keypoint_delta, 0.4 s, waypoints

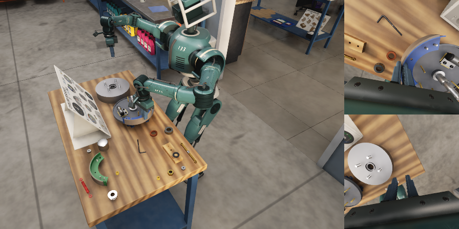R -382 743 1423, 1 100 0, -19 1 98, 22. L -137 832 916, 0 100 0, -70 0 71, 6. Base. Camera 947, 0 67 75, 100 -1 0

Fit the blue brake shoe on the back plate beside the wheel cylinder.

R500500500 L490498565503500495496500503 B500500500
